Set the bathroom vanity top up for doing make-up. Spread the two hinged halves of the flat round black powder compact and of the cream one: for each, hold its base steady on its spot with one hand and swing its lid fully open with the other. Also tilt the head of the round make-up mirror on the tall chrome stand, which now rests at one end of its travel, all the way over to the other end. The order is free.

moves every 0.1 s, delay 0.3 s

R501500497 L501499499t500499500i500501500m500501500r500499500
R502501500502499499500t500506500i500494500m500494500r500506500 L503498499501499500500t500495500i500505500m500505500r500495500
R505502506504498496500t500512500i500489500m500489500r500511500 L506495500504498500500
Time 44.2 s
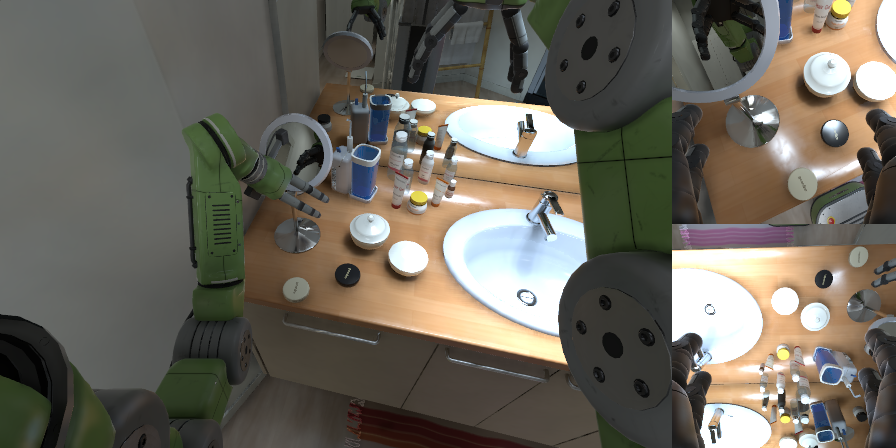C549 R546554373500600500403500522126t518426647i518574647m482574647r482426647e548519300 L475623383535581548580501440126t518574647i518426647m482426647r482574647e453624296

R508505514507496493500i500489500m500489500r500511500 L511492501506496500500t500495500i500505500m500505500r500495500
R511506522510494490500t500509499i500489499m500489499r500511499 L516489502509494500500t500496500i500504500m500504500r500496500
R513507526511493489500t500506500i500489500m500489500r500511500 L519487502511493499500i500505500m500505500r500495500
R514507528512493488500t500506500i500491500m500491500r500509500 L519487502511493499500t500498500i500504500m500504500r500496500
R515507528512493488500t500506500i500495500m500495500r500505500 L519487503511493499500t500497500i500504500m500504500r500496500
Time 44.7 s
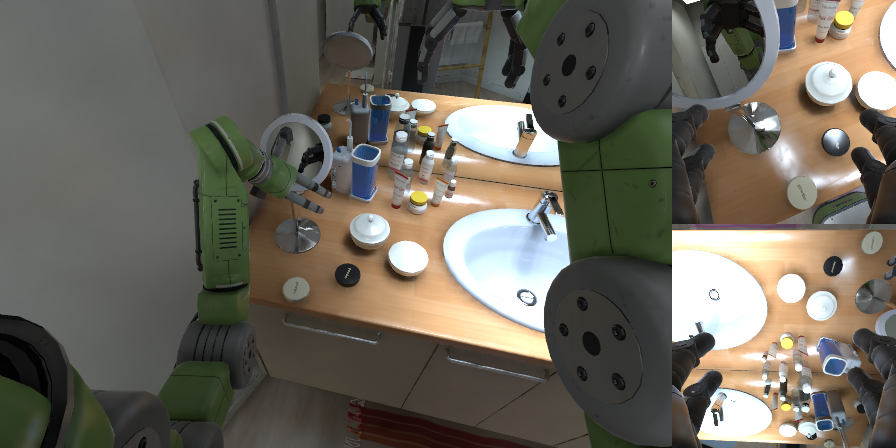C549 R549555379507600507402505518109t518438647i518563647m482563647r482437647e547522302 L478621384533577554582504443120t518568647i518432647m482432647r482568647e454625295

R514507528512493487500t500503500i500499500m500499500r500501500 L519487503511493499500i500504500m500504500r500496500
R514507528513493487500t500504501i500486500m500486500r500514500 L519487502511493500500t500497500i500504500m500504500r500496500
R513508528513493488500t500498500i500499500m500499500r500501500 L519486502511493500500t500497500i500504500m500504500r500496500
R514507528512493488500t500501500i500497500m500497500r500503500 L518487503511493499500t500497500i500504500m500504500r500496500
R514507528512492488500t500502500i500506500m500506500r500494500 L518487503511493499500t500497500i500504500m500504500r500496500
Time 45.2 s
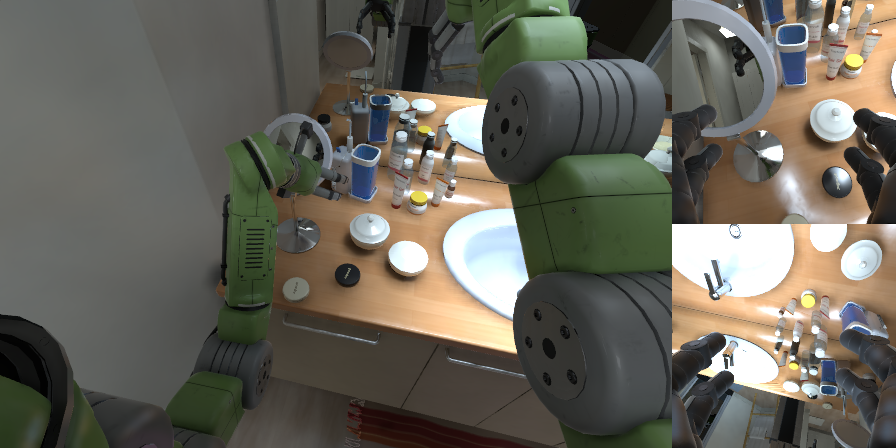C549 R556559395526592528403524508091t518446647i518553647m482553647r482447647e544537309 L487614387526565572589513456109t518563647i518438647m482439647r482561647e460629290

R514507528513492487500t500503500 L519488503511493499500t500497500i500504500m500504500r500496500
R515508528513493487500 L519487503511493499500t500496500i500504500m500504500r500496500
R515507529513493488500 L519487503511493500500i500504500m500504500r500496500
R515507529513493488500 L519487503511493500500t500496500i500505500m500505500r500496500
R512507524511493489500 L517489502510494499500t500497500i500505500m500505500r500495500
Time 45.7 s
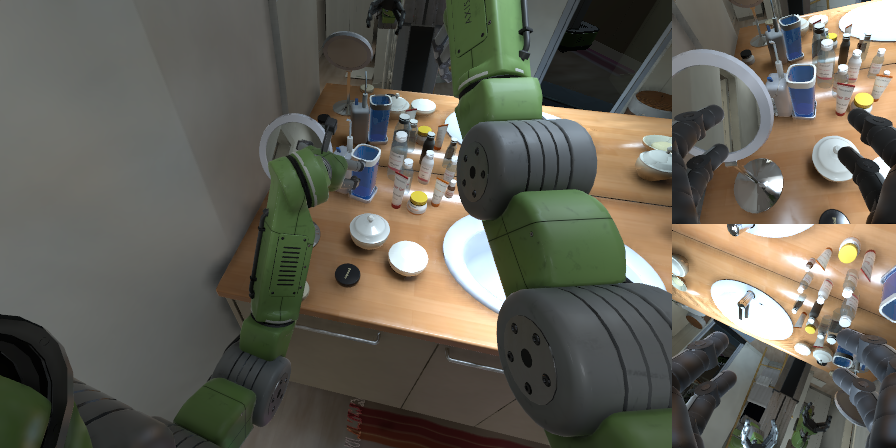C549 R564563411539577550410543503087t518448647i518551647m482551647r482449647e543552313 L497607389516549585594519471099t518559647i518444647m482444647r482556647e466632287

R509505518509495491500 L513491501508495499500t500496500i500505500m500505500r500495500
R506502511506497495500 L507494500505497500500t500496500i500505500m500505500r500495500
R502501503503498498500 L502497499t500496500i500505500m500505500r500495500
R500499499 Lt500496500i500505500m500505500r500495500
Lt500496500i500505500m500505500r500495500
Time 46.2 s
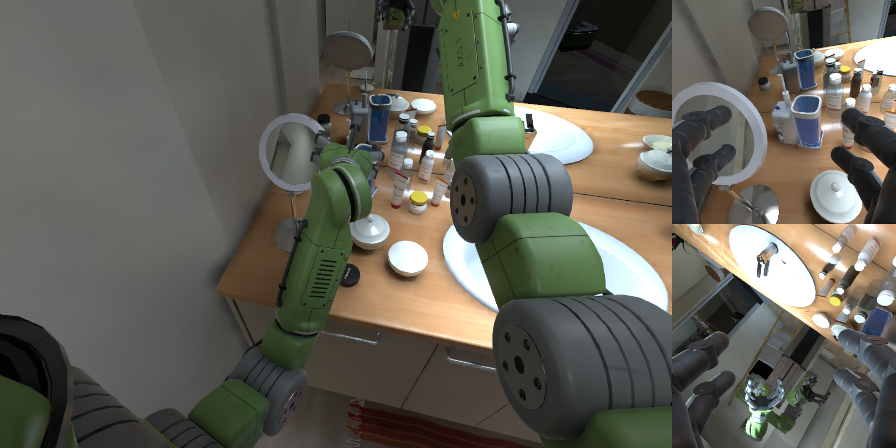C549 R570566425545559567419558503088t518448647i518552647m482552647r482448647e544563314 L505601391507535594597521485087t518553647i518451647m482451647r482550647e472633285

L500499499t500496500i500505500m500505500r500495500
Lt500496500i500505500m500505500r500495500
R501500497 Lt500496500i500505500m500505500r500495500
R501499495 L501499498t500496500i500505500m500505500r500495500
Lt500496500i500505500m500505500r500495500
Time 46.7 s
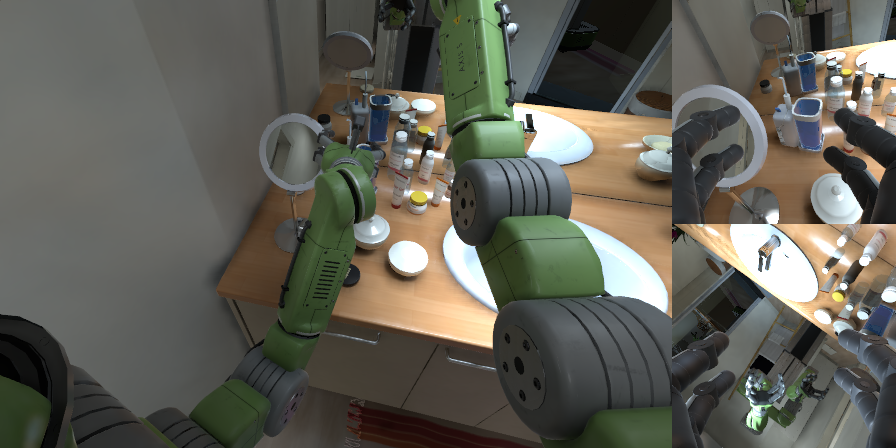C549 R570566426545558568419559503088t518448647i518552647m482552647r482448647e545564314 L505601392506534594597522486074t518547647i518458647m482458647r482543647e473633285

Lt500495500i500505500m500505500r500495500
Lt500495500i500505500m500505500r500495500
Lt500495500i500505500m500505500r500495500
Lt500495500i500505500m500505500r500495500
Lt500495500i500505500m500505500r500495500
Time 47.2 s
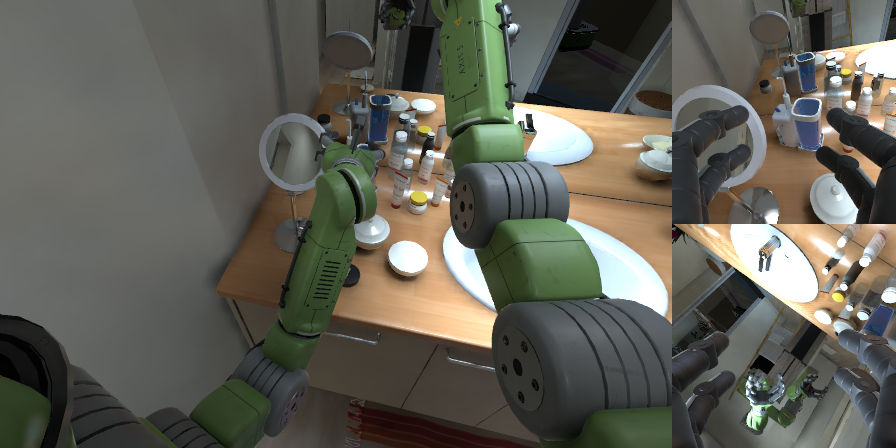C549 R570566425545558568419559503088t518448647i518552647m482552647r482448647e545565314 L505601391506534594597522485060t518541647i518464647m482464647r482536647e473633284

Lt500495500i500505500m500505500r500495500
Lt500495500i500505500m500505500r500495500
Lt500495500i500505500m500505500r500495500
Lt500494500i500505500m500505500r500495500
Lt500494500i500505500m500505500r500495500
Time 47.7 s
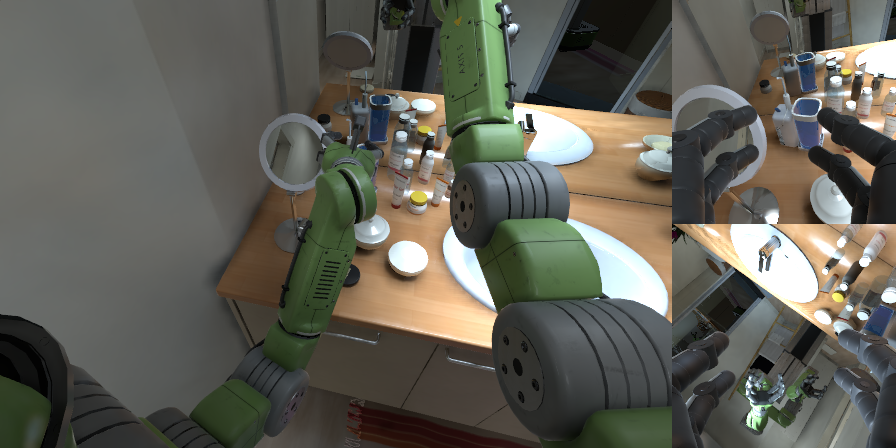C549 R570566425545558568419559503088t518448647i518552647m482552647r482448647e545565314 L505601391506534594597522485046t518533647i518471647m482471647r482529647e473633284

Lt500494500i500505500m500505500r500495500
Lt500494500i500505500m500505500r500495500
Lt500494500i500505500m500505500r500495500
Lt500494500i500505500m500505500r500495500
Lt500494500i500505500m500505500r500495500
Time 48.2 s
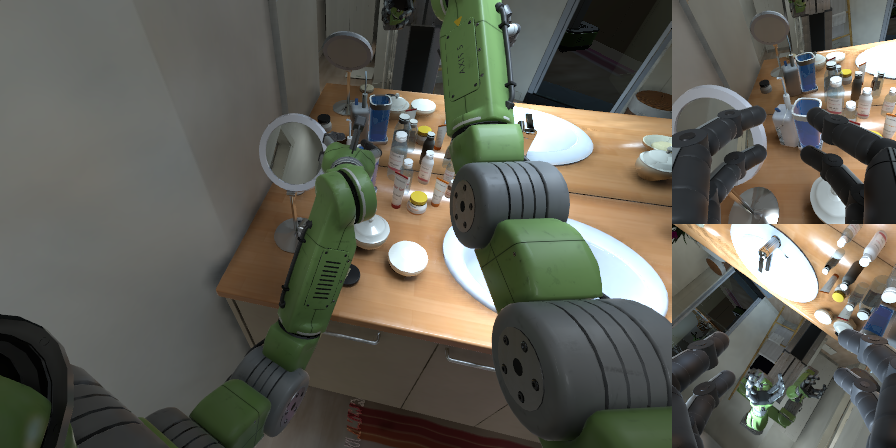C549 R570566425545558568419559503088t518448647i518552647m482552647r482448647e545565314 L505601391506534594597522485030t518525647i518478647m482478647r482522647e473633284

Lt500494500i500505500m500505500r500495500
Lt500494500i500505500m500505500r500495500
Lt500494500i500505500m500505500r500494500
Lt500494500i500506500m500506500r500494500
Lt500494500i500506500m500506500r500494500
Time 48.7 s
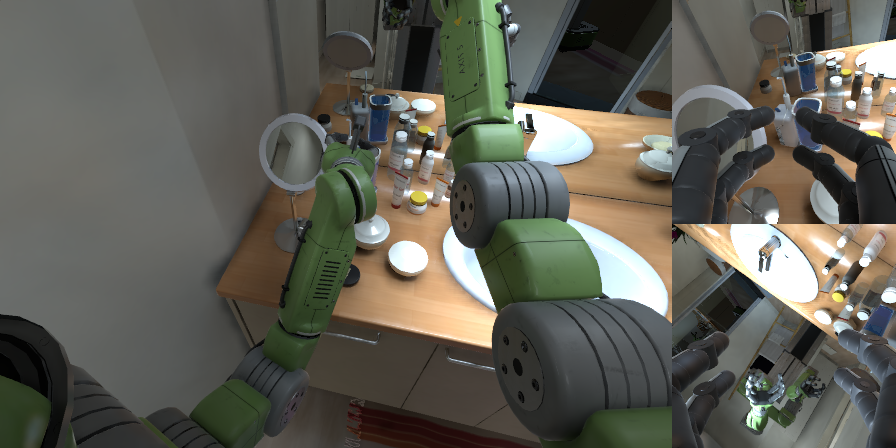C549 R570566425545558568419559503088t518448647i518552647m482552647r482448647e545565314 L505601391506534594597522485014t518515647i518485647m482485647r482515647e473633284

Lt500494500i500506500m500506500r500494500
Lt500497499i500504499m500504499r500496499
L498497500501500501500t500491496i500514494m500514494r500486494
L493495503503499502500t500480489i500528483m500528483r500472483
L488492506506497504500t500481490i500527484m500527484r500473484
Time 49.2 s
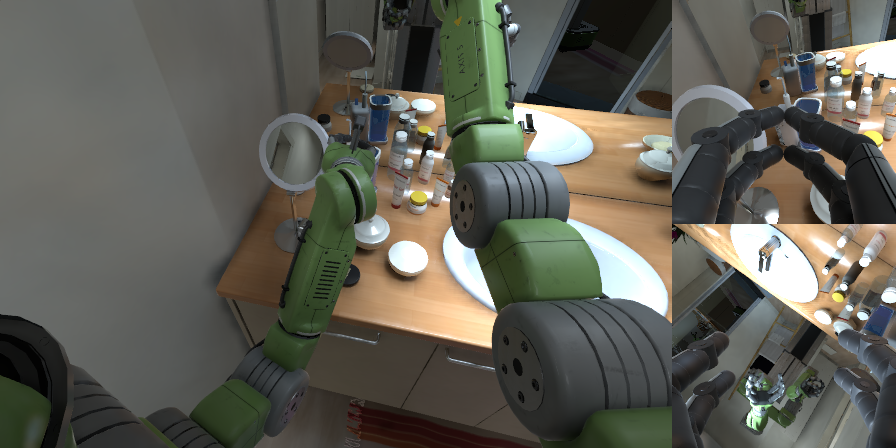C549 R570566425545558568419559503088t518448647i518552647m482552647r482448647e545565314 L505601391506534594597522485000t518507647i518492647m482493647r482507647e473633284

L483489509508495506500t500489494i500516491m500516491r500484491
L479485511511494508500t500497498i500506497m500506497r500494497
L475481512513494510500t500499498i500503498m500503498r500497498
L472477512516494512500t500499498m500503498r500497498
L472473511518494515500m500503498r500497498
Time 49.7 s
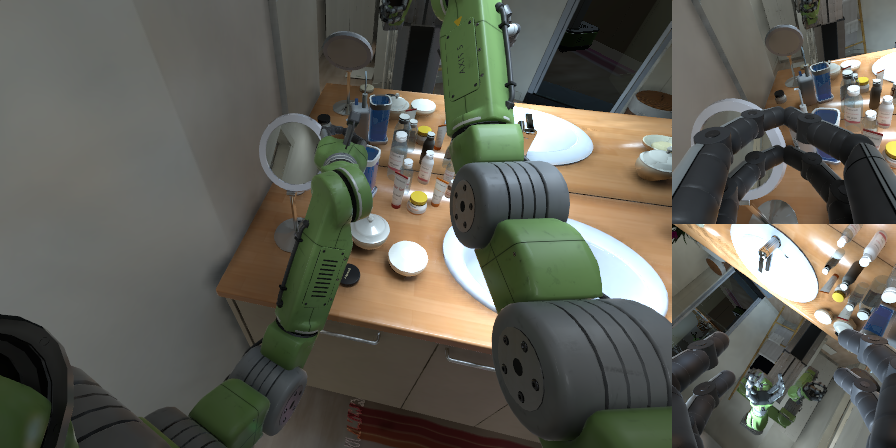C549 R570566425545558568419559503088t518448647i518552647m482552647r482448647e545565314 L499597395500525597595529493000t518505646i518494646m482495646r482505646e472633285

L474471509519495517500t500498499
L478468507520496519500i500503499
L483469504520497522500
L490471501520499524500
L499477499519502527500
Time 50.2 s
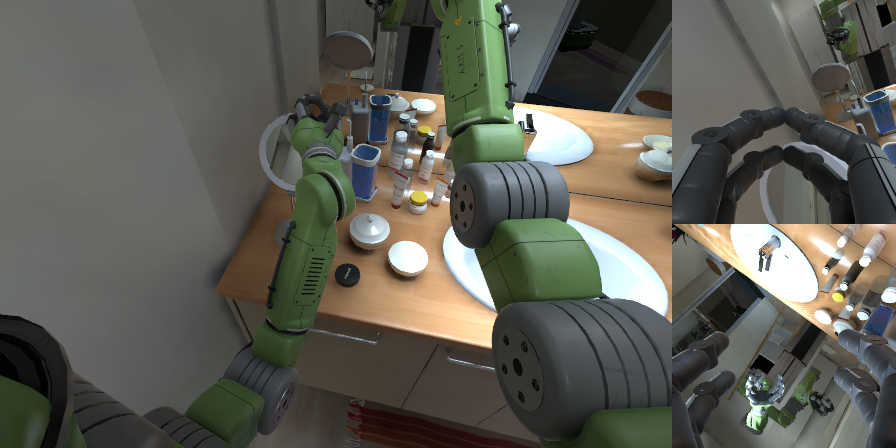C549 R570566425545558568419559503088t518448647i518552647m482552647r482448647e545565314 L485583402488494599584552514000t518507645i518494646m482494646r482506646e469635285

L511486500516505529500
L526502502512508532500
L538518503508511534500
L544531501506513535500
L544538495506515533500
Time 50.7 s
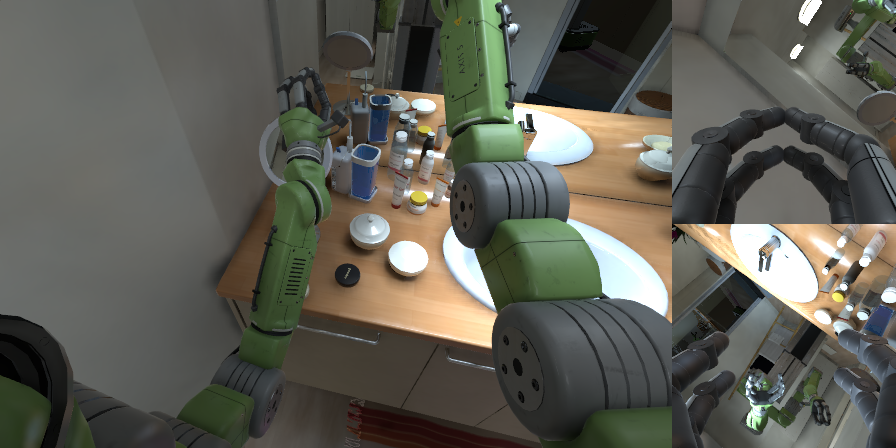C549 R570566425545558568419559503088t518448647i518552647m482552647r482448647e545565314 L484571403499462593558575531000t518507646i518494646m482494646r482506646e464637284

L546548487506518534500e492468488
L553564478505523538500
R501499498 L556571474502526539500
L545569473500525534500
L529556471501520525500
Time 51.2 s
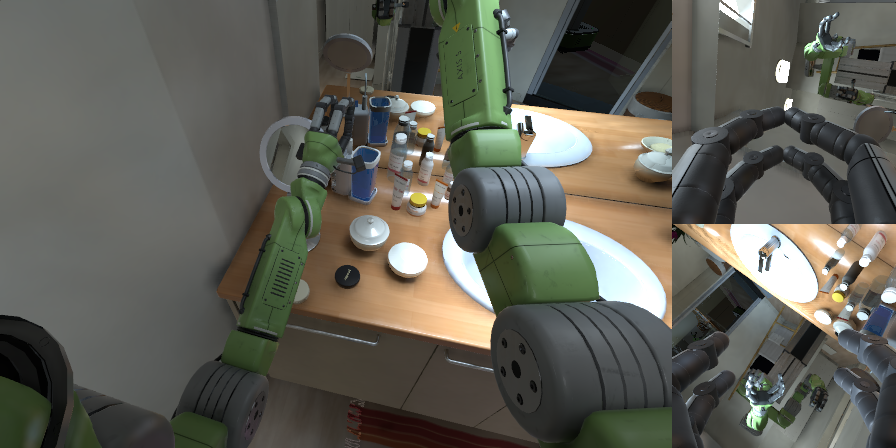C548 R570566425545558568419559503088t518448647i518552647m482552647r482448647e545566314 L503584403537459583518591537000t518507646i518494646m482494646r482506646e460624278

L521544471502517519500
L516539470502516515500
L512532472501514512500
L509526476501512510500
L506520481501510508500
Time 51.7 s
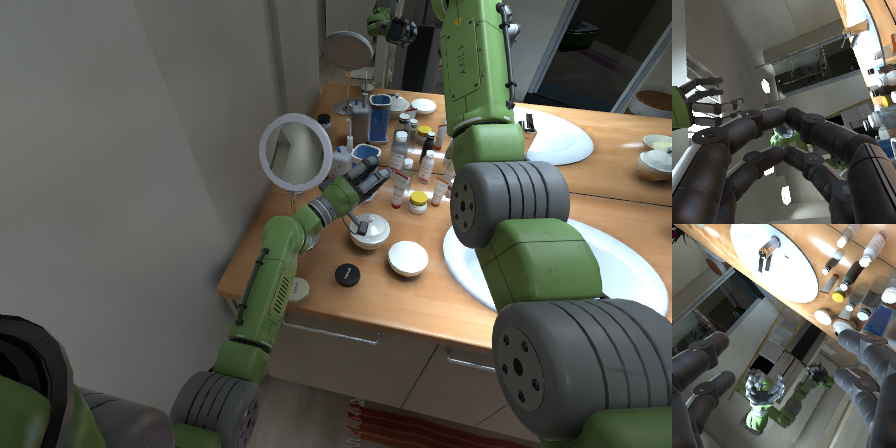C549 R571566425545558568419559503088t518448647i518552647m482552647r482448647e545565314 L523615388578486561486591539000t518507646i518494646m482494646r482506646e458626274

L504513486500507505500
L502507492
L501502496500501501500
hold
hold
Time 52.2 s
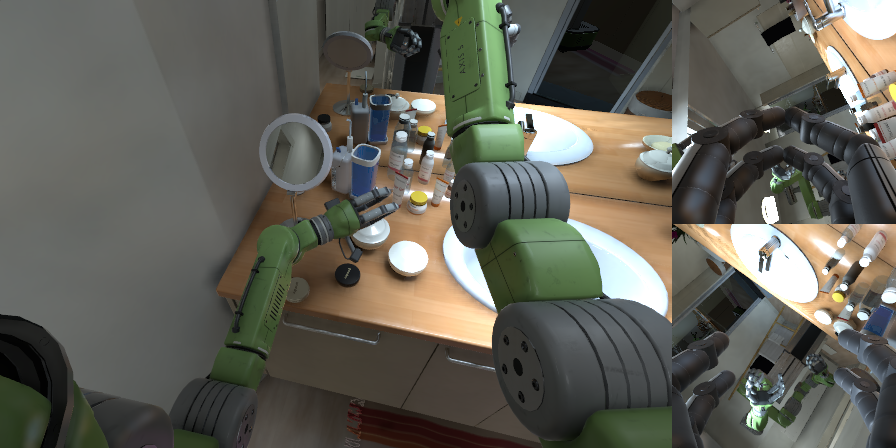C549 R571566425545558568419559503088t518448647i518552647m482552647r482448647e545565314 L527626378589497546480588543000t518507646i518494646m482494646r482506646e457627273

Lm500503499
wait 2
R503499498500500497500
R509499500500498493500
R516499501500496487500
R524498502499495480500 Li500504499
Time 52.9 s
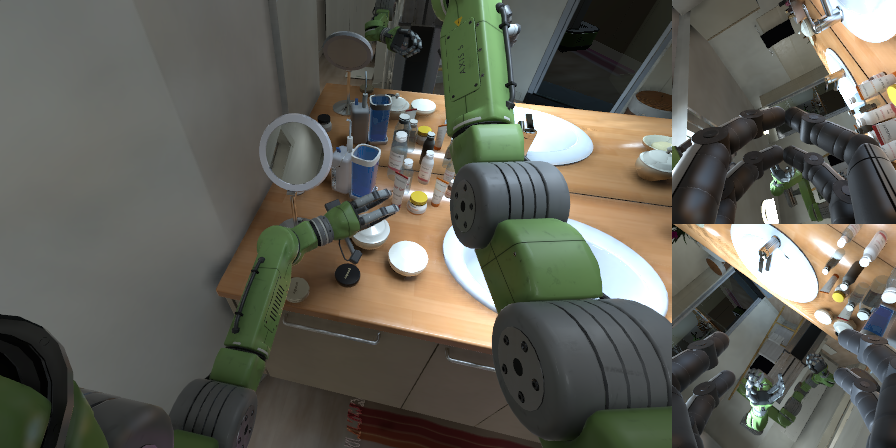C549 R571566425545558568420559503088t518448647i518552647m482552647r482448647e545565314 L527627378589497546480588543000t518507646i518494646m482493646r482506646e457627272

R530497503497494472500
R534495503496493466500
R535494501494492459500 Lt500497499
R535492499491492453500
R533490496488493447500
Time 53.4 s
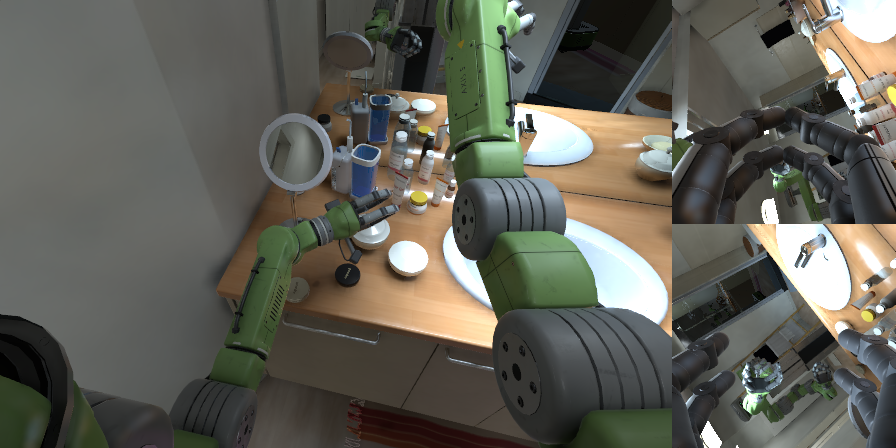C549 R582564428557542571445583494088t518448647i518552647m482552647r482448647e547571314 L527627378589497546480588543000t518507646i518494646m482493646r482506646e457627273

R528489494485494442500
R521491491482496437500
R511494489479498432500
R502500487477500429500
R492508485475502426500
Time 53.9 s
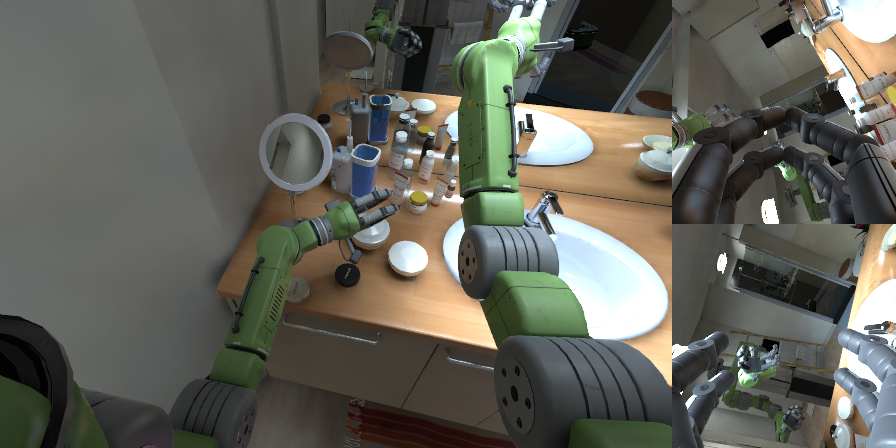C549 R599559427566500575533590471088t518448647i518552647m482552647r482448647e553588310 L527627378589497546480588543000t518507646i518494646m482493646r482506646e457627272

R483517483475504424500 Li500503498
R475527482475505423500
R470539481475504423500
R468549478476503423500e507516459 Le500501502
R467560474477501422500
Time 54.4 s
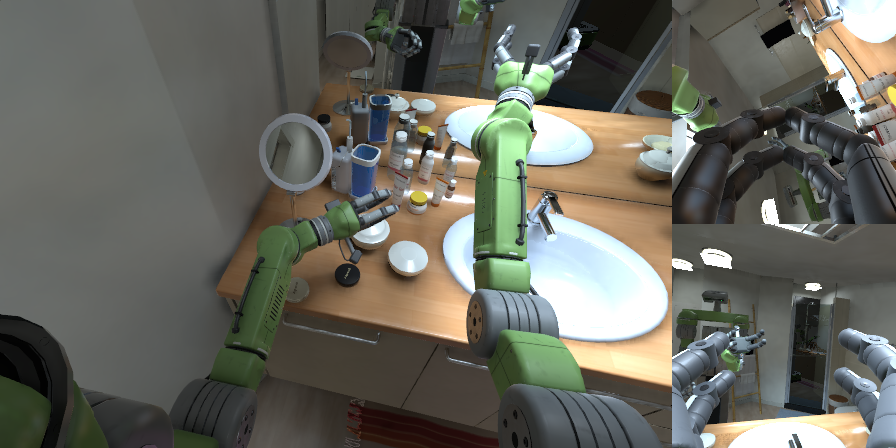C549 R595562422539463584584476450088t518448647i518552647m482552647r482448647e559611299 L527627378589497546480588544000t518507646i518494646m482493646r482506646e456627273

R467578471475500417500
R474585469477498426500
R480574468482494435500
R485575465482491440500
R490571462483489446500
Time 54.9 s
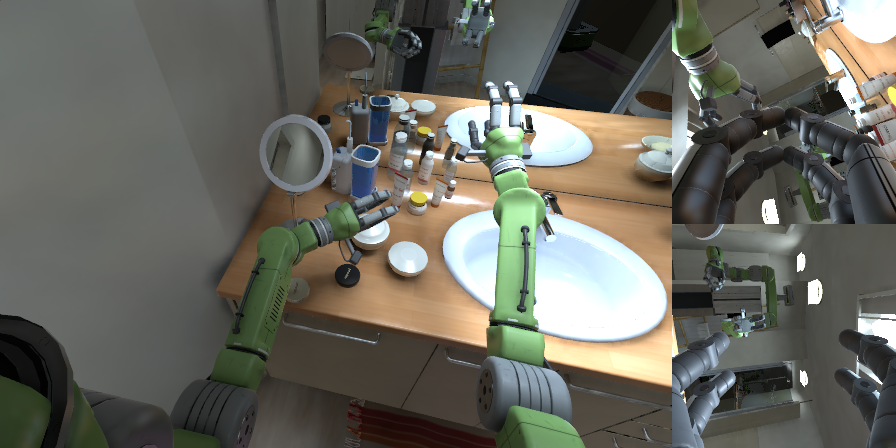C548 R579593411497478598483404478088t518448647i518552647m482552647r482448647e561625279 L527627378589497546480588544000t518507646i518494646m482493646r482506646e457628273

R494565461485488453500
R497557462486487459500
R499548466487488466500
R501539470489489473500
R502529476491491480500
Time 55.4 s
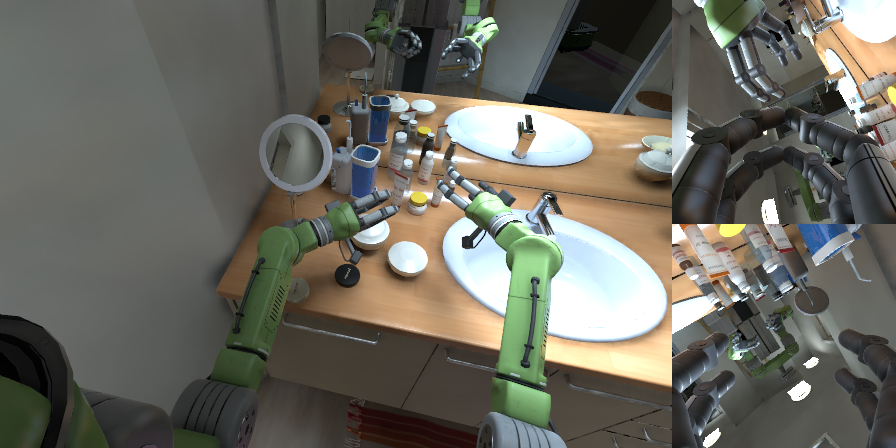C548 R572631392479521596410456490088t518448647i518552647m482552647r482448647e560637263 L527627378589497546480588544000t518507646i518494646m482493646r482506646e457628273

R501519483494494487500
R501510490497497493500
hold
hold
hold
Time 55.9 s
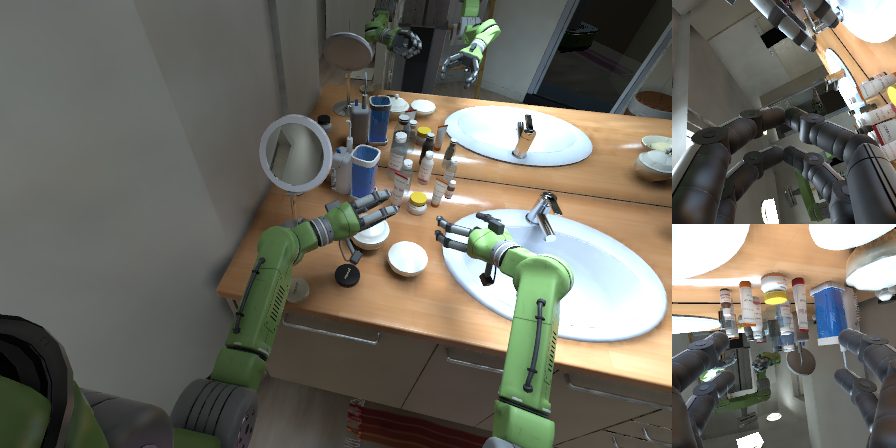C548 R573648380478544587402491480088t518448647i518552647m482552647r482448647e559640256 L527627378589497546480588543000t518507646i518494646m482493646r482506646e457628273

R499499499
Re500484499
R498499500
R498499500
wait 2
R493501498499497499500 L495504500498500501500
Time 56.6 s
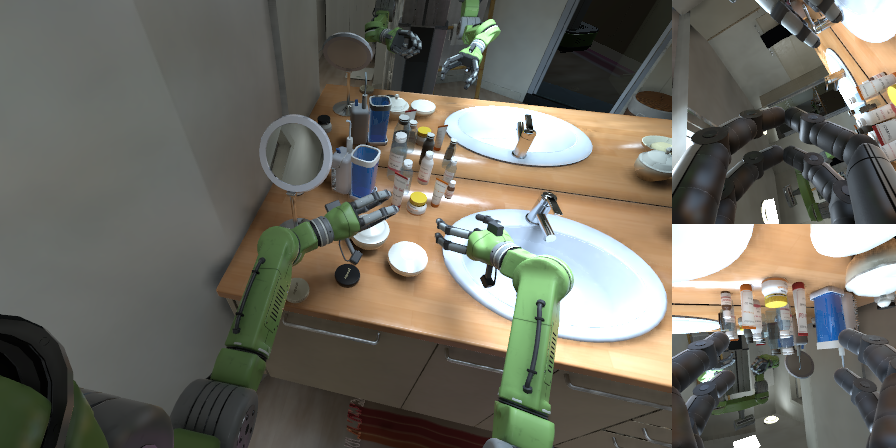C548 R573649380478545587402492479088t518448647i518552647m482552647r482448647e559640255 L527627378589497546480588544000t518507646i518494646m482493646r482506646e457628273

R485503497497493497500 L489510500495500503500
R477506496496488495500 L482517501491500506500
R471508495496485495500 L477522502488500508500
R468509494495484495500 L475524503487500508500
R467509494494484494500 L475524503487500508500
R467509494495484494500 L475524503487500508500
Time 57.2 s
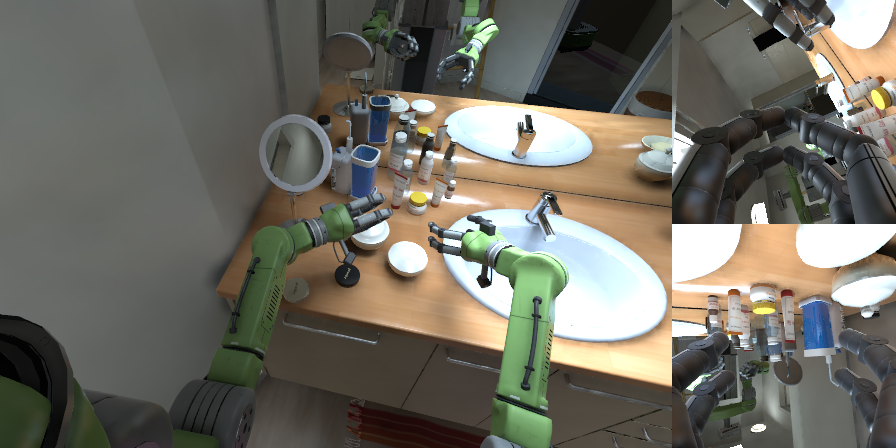C548 R567650379472549583405495471088t518448647i518552647m482552647r482448647e558639257 L523632379589504546476590537000t518507646i518494646m482493646r482506646e456628273

R468509495495484494500 L476525503487500508500
R468510494494483494500 L476524504487500508500
R468509494494483494500 L476524503487500509500m500504499
R467509495495484494500 L476524503487500509500t500498499
R467509495495484494500 L476524503487500508500
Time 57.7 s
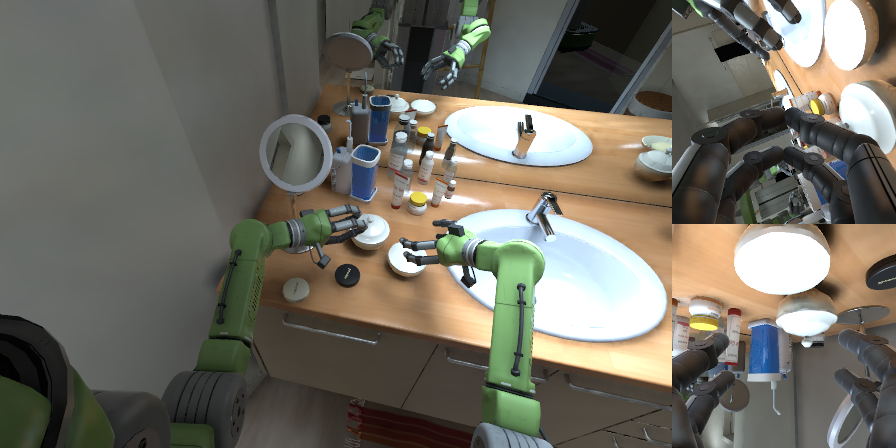C548 R550656376456559568417501445088t518448647i518552647m482552647r482448647e557638261 L510646380587527542463592516000t518507646i518494646m482493646r482506646e453625277

R467509494494484494500 L475524503487500508500m500504498
R468509495494484494500 L477524503487500509500
R469509495495484495500 L482519503487500509500i500503499
R471508495495484495500 L487515502489500508500
R474509496495486495500 L486519502493500505500
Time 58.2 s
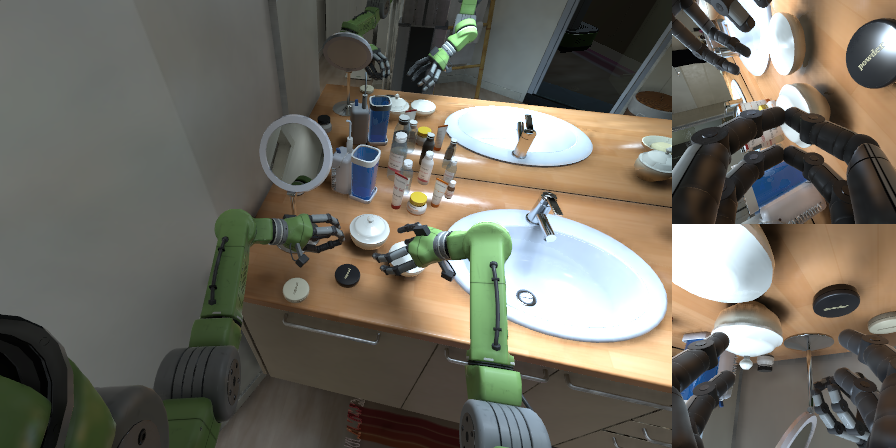C548 R534661373447569549434503425088t518448647i518552647m482552647r482448647e555634269 L499658382582546534452588497000t518507646i518494646m482494646r482507646e451622285

R476511497497490496500 L484525503
R477516499498495498500 L485528504m500503499
R477520501 L488526503
R482518502 L492520502
R488513501501500500500 L495514501500499501500
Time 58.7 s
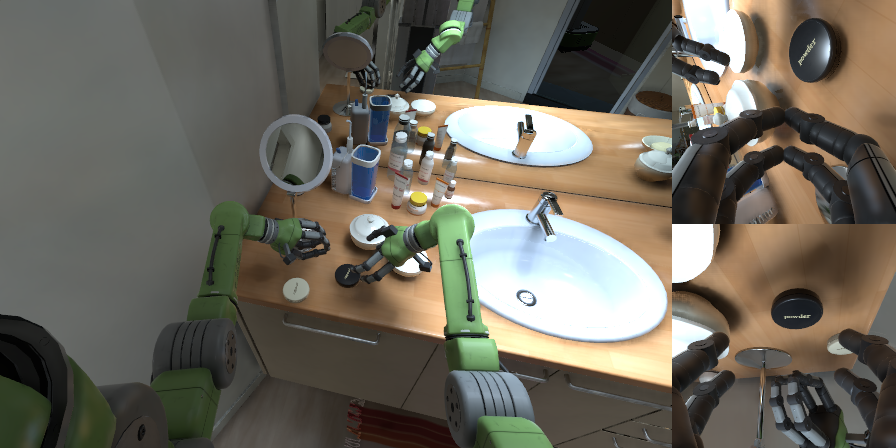C549 R517668371444579526458500409088t518448647i518552647m482552647r482448647e550629277 L488672384576561524442579481000t518507646i518494646m482494646r482507646e448620293

R495506500 L498507500
hold
hold
Lt500497499
hold
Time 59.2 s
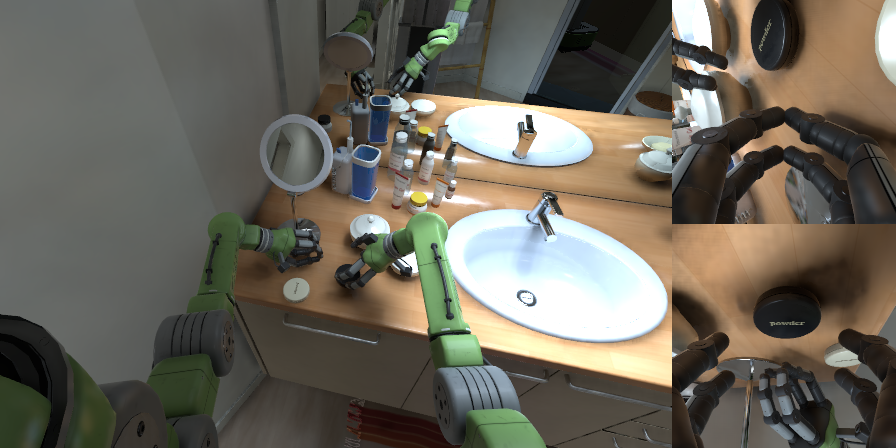C549 R509676371444579525460500408088t518448647i518552647m482552647r482448647e547630279 L484681386576561524442579481000t518507646i518494646m482494646r482507646e447621296

hold
R501499499
R502499499
hold
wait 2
R497503499t500505500i500496500m500496500r500504500 L502500498
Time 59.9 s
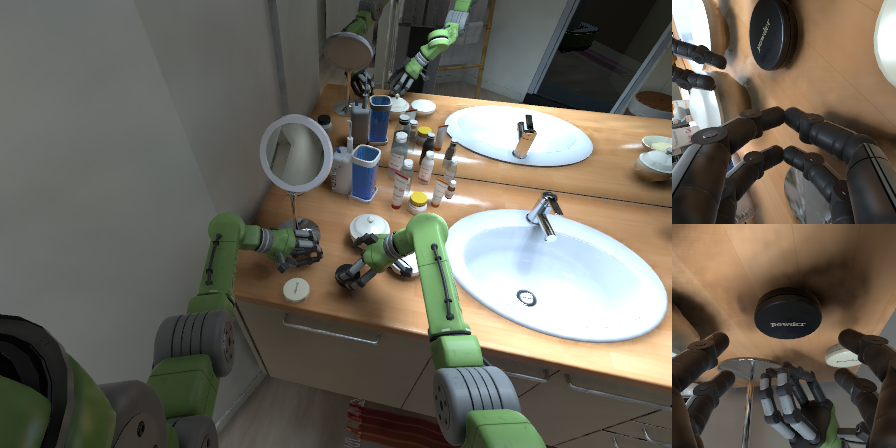C549 R509676372444579525460500409088t518448647i518552647m482552647r482448647e547630279 L484682385575561524442579481000t518506646i518493646m482494646r482507646e447621296

R494507501 L504500498
R491511502 L506501497
R488513502500501501500t500501500i500497500m500497500r500503500 L507501496
R488514502t500511499i500482499m500482499r500518499 L507501495
R492514501t500501500i500498500m500498500r500502500 L507501495501501500500
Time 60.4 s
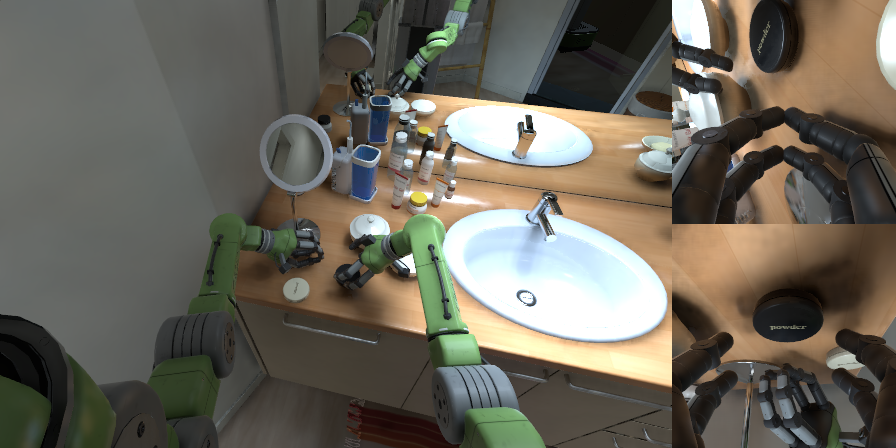C548 R508678372444579525460500409081t518452647i518549647m482549647r482451647e547630279 L485682385575561524442579481000t518506646i518493646m482494646r482507646e447622296

R496511500t500508500i500486499m500486499r500514499 L508501495t500498499
R499509499t500495500i500508500m500508500r500492500 L508501496
R500506499t500496500i500506500 L507501496
R501505499t500495500i500508500m500509500r500491500 L505501497
Ri500508500 L503500498
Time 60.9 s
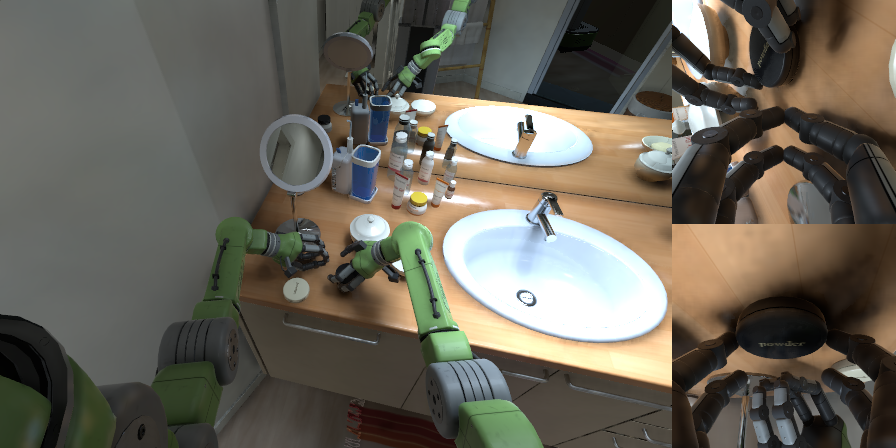C548 R503685374444579525459499409066t518458647i518540647m482538647r482462647e545629281 L489683383575561524442579482000t518506646i518493646m482494646r482507646e449623294

Ri500508500
Rt500500499i500509500
hold
R500504496i500509500
R502500495i500509500
R503497494t500500501i500510501
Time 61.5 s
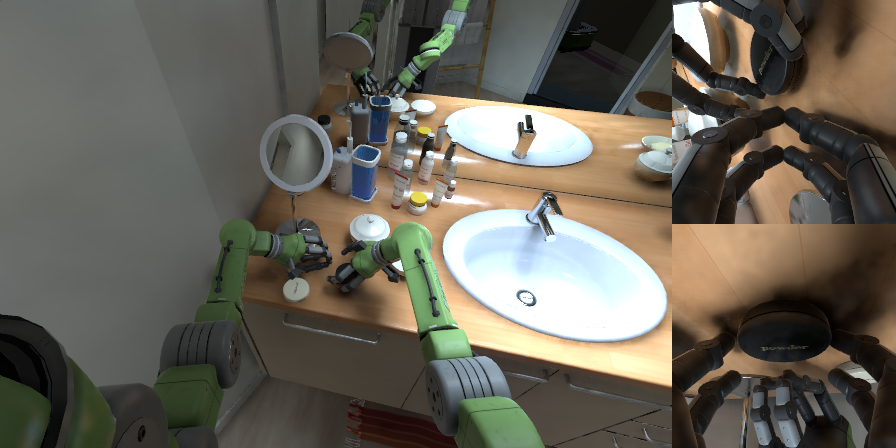C548 R503686375443578525459500409074t518453646i518544646m482546647r482454647e545629282 L490684383575561524442579482000t518507646i518493646m482494646r482507646e449623294

R503496496
Ri500499500
Ri500494500
hold
Rt500511500i500492500
Rt500522500i500485500
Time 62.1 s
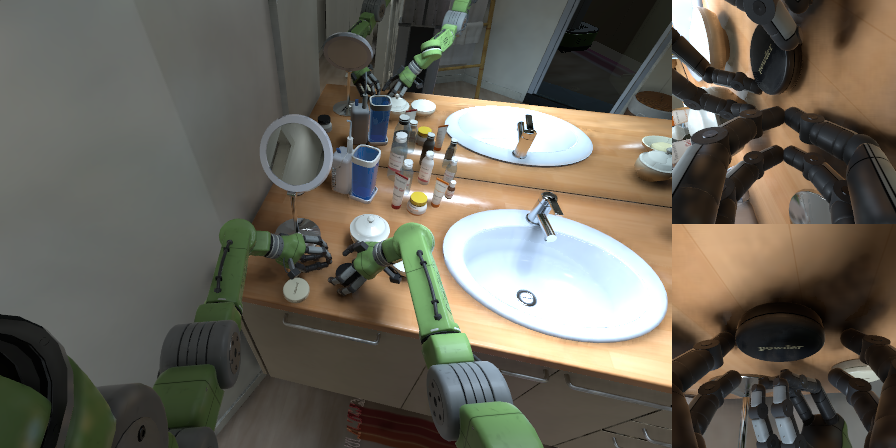C548 R504685373444579525459500409084t518453647i518553647m482546647r482454647e545630280 L490684383575561524442579482000t518507646i518493646m482494646r482507646e449623294

Rt500521501i500490502
Rt500519500i500492503
Rt500521498i500492503
Rt500522496i500489502
Rt500518497i500483501 Li500504498
